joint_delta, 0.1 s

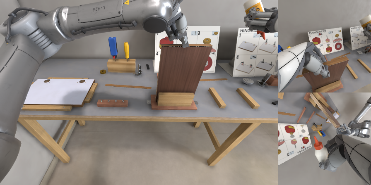R joints 51 52 12 81 -82 77 38, 705 -347 378, 95 30 7, -25 89 -37, 37, tips 14 24 134, 25 77 135, 7 78 135, -11 72 131. L joints 97 41 -59 115 67 -82 114, 604 -95 300, 4 -52 -85, -99 -10 1, 4, tips 17 -36 122, 18 -65 124, 7 -47 73, -11 -45 65. Torso joints 566. Base. Camera 140 9 454, 75 10 -65, 13 -99 0

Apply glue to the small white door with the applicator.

R500500500500500500500485t501529491i497482495m499489497r500500500 L496499498502495501502496t499497499i500504498m500500501r500500500 B500500500
